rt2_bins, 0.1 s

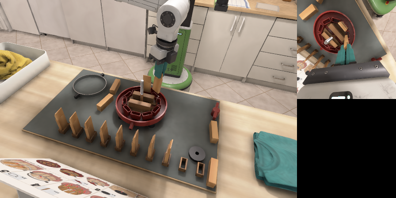R 712 14 197, -5 -9 -99, -84 55 0, 7. Base. Camera 1292 97 614, -71 -15 -69, -24 97 5

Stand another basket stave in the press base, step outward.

0 127 127 123 128 128 124 255 128 128 128
